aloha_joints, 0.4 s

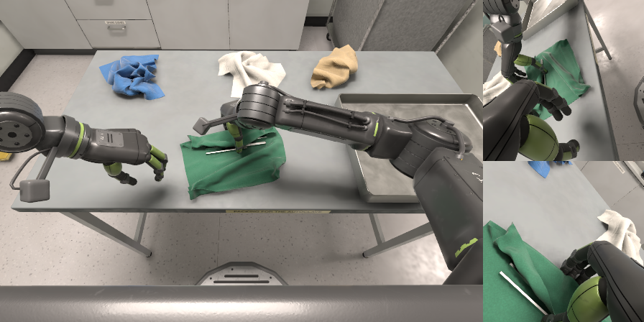R joints 64 21 -78 105 35 -78 60, 474 22 836, 0 0 -100, 93 37 0, 56, tips 16 3 124, 20 72 125, 3 76 125, -13 74 122, -27 71 109. L joints 51 79 -57 134 94 -55 -22, 321 203 894, 0 -1 -100, -34 94 -1, 35, tips 15 -21 124, 24 -72 125, 6 -72 125, -10 -40 66, -21 -39 59. Torso joints 372. Base. Head 0 58. Camera 90 1 1326, 53 0 -85, 0 -100 0
[0.886, 1.381, -1.002, 2.338, 1.635, -0.961, -0.378, 0.37, 0.015, -0.021, 0.124, 0.024, -0.072, 0.125, 0.006, -0.072, 0.125, -0.010, -0.040, 0.066, -0.021, -0.039, 0.059, 1.113, 0.366, -1.364, 1.836, 0.615, -1.369, 1.039, 0.58, 0.016, 0.003, 0.124, 0.020, 0.072, 0.125, 0.003, 0.076, 0.125, -0.013, 0.074, 0.122, -0.027, 0.071, 0.109, 0.372, 0.000, 0.000, 0.000, -0.002, 1.013]

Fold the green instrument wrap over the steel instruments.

[0.886, 1.381, -1.002, 2.338, 1.635, -0.961, -0.378, 0.37, 0.015, -0.022, 0.124, 0.024, -0.072, 0.126, 0.006, -0.072, 0.125, -0.010, -0.040, 0.066, -0.021, -0.039, 0.059, 1.112, 0.364, -1.364, 1.826, 0.611, -1.361, 1.035, 0.44, 0.015, 0.015, 0.124, 0.021, 0.070, 0.125, 0.004, 0.072, 0.124, -0.013, 0.072, 0.121, -0.027, 0.072, 0.109, 0.372, 0.000, 0.000, 0.000, -0.002, 1.012]
